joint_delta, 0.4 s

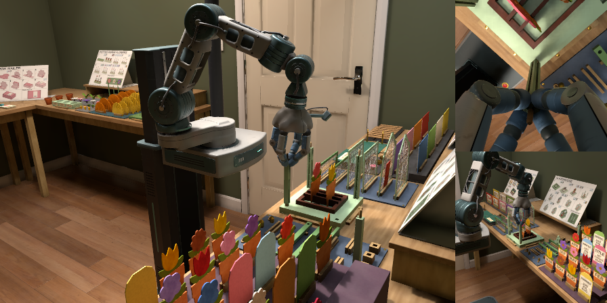R joints 101 -118 21 102 -2 64 108, 368 -54 164, -12 -2 -99, 1 -100 2, 7, tips 0 -13 156, 13 0 157, 0 13 157, -13 0 157. Torso joints 593. Base. Camera 868 -980 552, -58 75 -32, 80 60 -4

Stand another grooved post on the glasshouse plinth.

R500500508507501484499493t500517489i470500477m500469477r530500477 B500500500
